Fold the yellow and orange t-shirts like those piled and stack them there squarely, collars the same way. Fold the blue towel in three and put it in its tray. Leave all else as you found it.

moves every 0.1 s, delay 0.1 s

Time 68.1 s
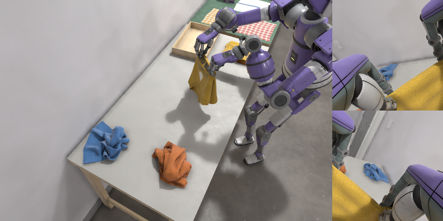C552 R550694497482597482413475457002t514534625i522551626m506552626r487549622e601695577 L560694466474597504596525514001t516463625i521446627m501448625r487453622e634708431

R504498500500505500500 L499498496500505500500e503497491
R503498499500504500500 L499499498500503500500e501499495
L499500499
L500500499500501500500
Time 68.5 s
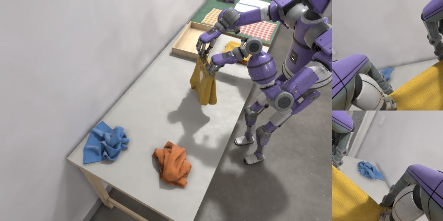C552 R551694497480596483411475463002t513534625i522551626m506552626r487549622e600695575 L559694464474596506596525507001t517463625i521446627m501449625r487453622e635707428

hold
hold
hold
B500500499
B497498494
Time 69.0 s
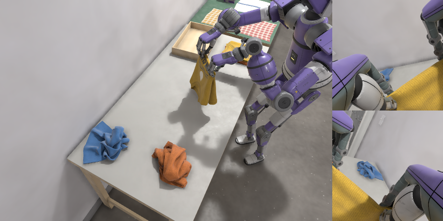C552 R551694497480596483411475463002t513534625i522551626m506552626r487549622e600695575 L559694465474596506597525506001t517463625i521446627m501449625r487453622e635707428

R500500501 B492494483
B485489470
B479484458
B474480447
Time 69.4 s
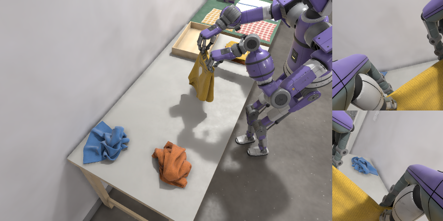C552 R555694514479597485408475470002t513535625i522551626m506552626r487549622e611695588 L560694481475596509597525499001t517463625i521445627m501449625r487453622e633707439

B470478440
B465476432
B463474427
B461473423
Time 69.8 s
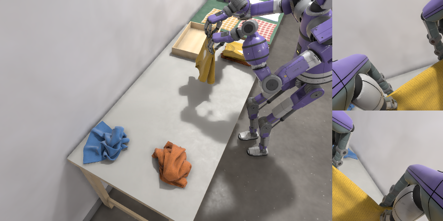C552 R571694554476596489404475489002t512535625i522551626m506553626r487550622e640695615 L569694520477596513595525479001t518463625i521445627m501449625r487453622e632707464

B461473423
B462474425
B464475427
B466476432
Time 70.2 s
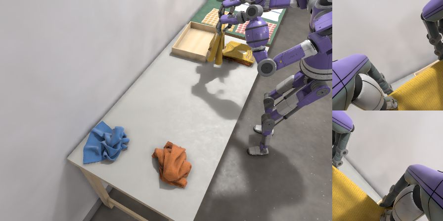C552 R599694594474596495404475511002t511535624i522551626m506553627r487550623e680695638 L589694562481596518587525459000t519463625i521445627m501449625r487453622e637707493

Rt510547473 B470479441
B475482450
B481486460
B487490472
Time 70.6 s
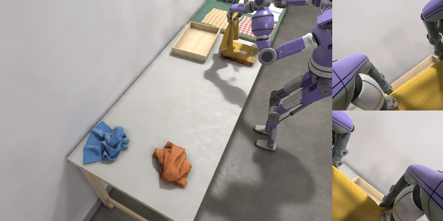C552 R622694617473596499407474526002t511535624i522550626m506553627r487550623e709695648 L608693587483596521580525446000t519463625i521445627m501450625r487453622e645707511

B492494484
hold
hold
hold
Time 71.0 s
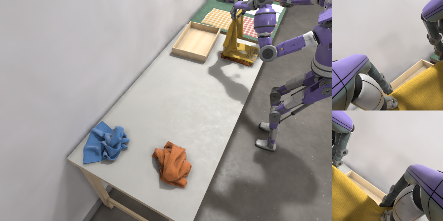C552 R627694621474596500408475529002t511535624i522550626m506553627r487550623e714695649 L611694590484596521578525443000t519462625i521445627m502450625r487453622e646707514

hold
hold
hold
hold
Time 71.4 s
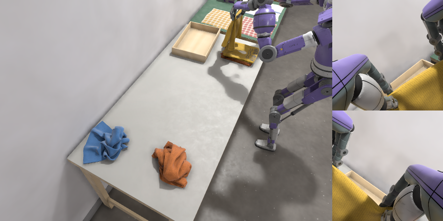C552 R626694621474596500408475529002t511535624i522550626m506553627r487550623e714695649 L611694590484596521578525443000t519462625i521445627m502450625r487453622e646707514

hold
hold
hold
hold
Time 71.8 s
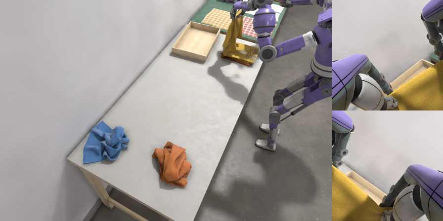C552 R627694621474596500408475529002t511535624i522550626m506553627r487550623e714695649 L611694591484596521578525443000t519462625i521445627m502450625r487453622e646707514

hold
hold
hold
hold
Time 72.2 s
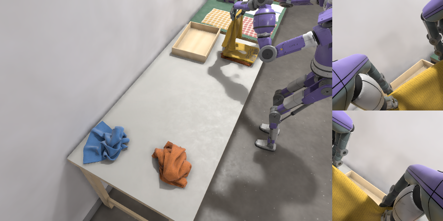C552 R626694621474596500408475529002t511535624i522550626m506553627r487550623e714695649 L611694591484596521578525443000t519462625i521445627m502450625r487453622e646707514

hold
hold
hold
hold
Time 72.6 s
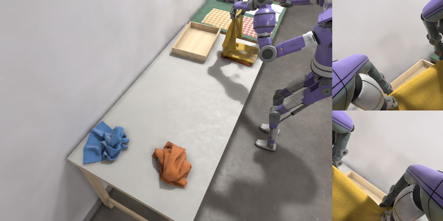C552 R626694621474596500408475529002t511535624i522550626m506553627r487550623e714695649 L611694591484596521578525443000t519462625i521445627m502450625r487453622e646707514

hold
hold
hold
R497500502 L497500502
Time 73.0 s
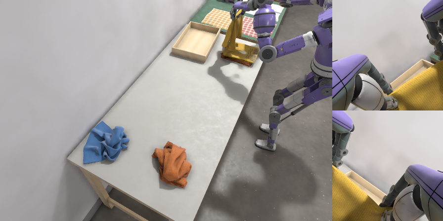C552 R626694621474596500408475529002t511535624i522550626m506553627r487550623e714695649 L611694591484596521578525443000t519462625i521445627m502450625r487453622e646707514

R493501505 L493501505
R489502508 L489502508
R487504510500501500500 L485504510
R486505511 L484505511500501500500
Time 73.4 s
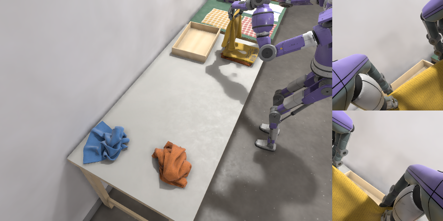C552 R622695624474597500408475529002t511535624i522550626m506553627r487550623e713695649 L607695594484596521578525443000t519462625i521445627m502450625r487453622e646706516

R486507511 L485507510
R488508510 L487508509
R490509508500501501500 L489509508
R493510505 L492510506501501501500
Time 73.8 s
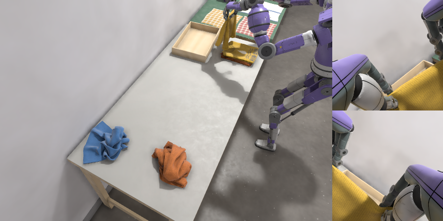C552 R617698628474596500408475530002t511535624i522550626m506553627r487550623e712695648 L601698598485597521578525442000t519462625i521445627m502450625r487453622e646705518

R496511504 L495511503
R499512502 L498512501500501500500
R501514500 L500514499
R503517499500501500500 L503517498
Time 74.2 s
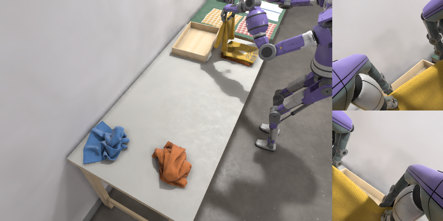C552 R616704629473596500408474530002t510535624i522550626m506553627r487550623e714698647 L600704599485596522577525441000t519462625i521445627m502450625r487453622e647707517

R504517498 L504517498
R506515497 L505515497
R507512497 L507512496
R510510495 L510509495
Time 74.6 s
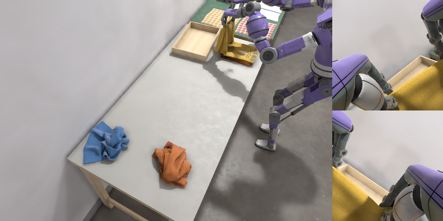C552 R618710628473596500408474531002t510535624i522550626m506553627r487550623e717702647 L602710598485596522577525441000t519462625i521445627m502450625r487453622e650712514

R512506494 L512507494500500501500
R514505493501500501500 L514505492
R516504492 L516505491
R517505492 L516505492501500500500
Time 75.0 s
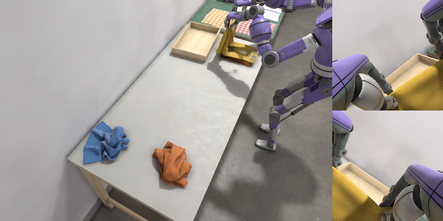C552 R624713624472596501409473530002t510535624i522550626m506553627r487550623e722705647 L608713594484596522577526442000t519462625i521445627m502450625r487453622e653716510

R516505493500500500500e512502504 L515505492501500501500
R515505493 L515505492
R515506492500500501500 L515505492
R515506492501500501500 L514506492500500501500
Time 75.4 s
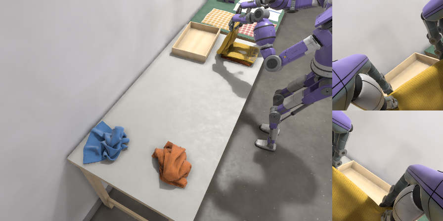C552 R631715621471596502409472531002t510535624i522550626m506553627r487550623e727706648 L615715591483596523577528442000t519462625i521445627m502450625r487453622e657719506

R514505492 L514506492
R514505493 L514505492500500501500
R514506493500500501500 L514505493t503455473
R514505494 L513505494
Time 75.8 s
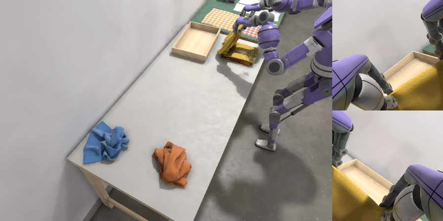C552 R637717618470595502409470530002t510535624i522550626m506553627r487550623e732709648 L621717588481595523576529442000t519462625i521445627m502450625r487453622e660722502

R512504494 L511504494501500501500
R508503496501500500500 L509504495
R506503497 L506503496
hold
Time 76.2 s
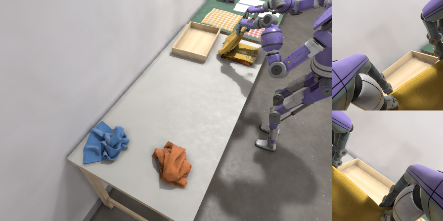C552 R641719616469595503410470530002t510535624i522550626m506553627r487550623e735710648 L625719586480595524576531442000t520462625i521445627m502450625r487453622e663724499

R501500500
L500500500
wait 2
R499498501 L498498501
R497496502 L496495502
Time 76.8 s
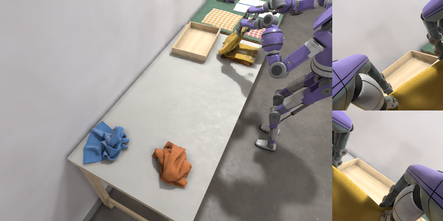C552 R641718616469595503409470530002t510535624i522550626m506553627r487550623e734710648 L625718586480595524576531442000t520462625i521445627m502450625r487453622e663724499

R494493504 L493492504
R491490506 L491490505e489492508
R489488507499500500500 L490489507499500499500e487491509
R488487508 L488488507
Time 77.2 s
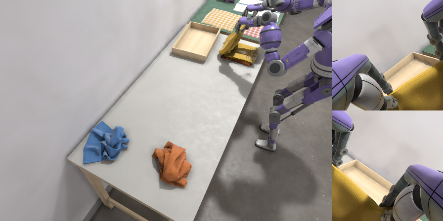C552 R637714618469595503409470530002t510535624i522550626m506553627r487550623e731708649 L621714588481595523576529442000t520462625i521445627m502450625r487453622e659721503

R488488508500500499500 L488488507
R488489507 L487489507
R487490508 L486489507
R487491508499500500500 L486491507500500499500
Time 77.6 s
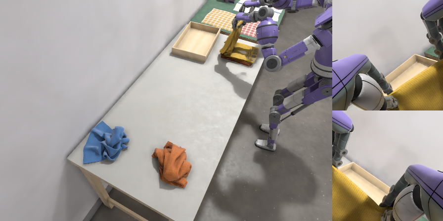C552 R632710621470595503409471530002t510535624i522550626m506553627r487550623e726705649 L616710591481595523576529442000t520462625i521445627m502450625r487453622e655717508

R485491508 L485491508
R484491508500500499500e488490501 L484491508
R484491509500500499500 L484492508500500499500
R484491509 L484491508
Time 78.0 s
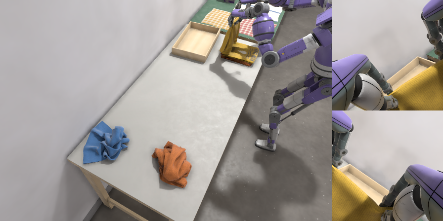C552 R625706625472596502409472530002t510535624i522550626m506553627r487550623e720701649 L609706595483596523577528442000t520462625i521445627m502450625r487453622e651713512

R484493508499500499500 L484492508499500499500
R484493508 L483493508
R484494508 L483494508
R485497508500500499500 L485496507500500500500
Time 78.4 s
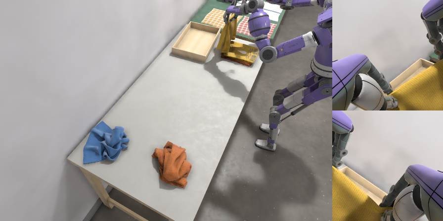C552 R618703629473596501408474530002t510535624i522550626m506553627r487550623e715698648 L602703599484596522577526442000t520462625i521445627m502450625r487453622e648708517

R486500508 L486500507500500499500
R488505507 L488505506
R491511505 L491510504
R495515503 L494515503
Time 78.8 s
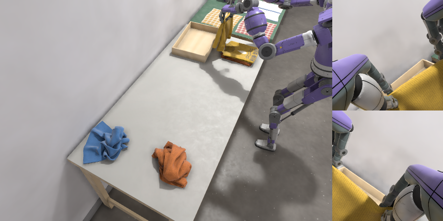C552 R613705631474596501408475530002t510535624i522550626m506553627r487550623e712698646 L597705601485596522577525441000t520462625i521445627m502450625r487453622e647707519

R498516501 L498517501
R500515500 L500515500
R502512500 L501511499
R502508500 L501508499
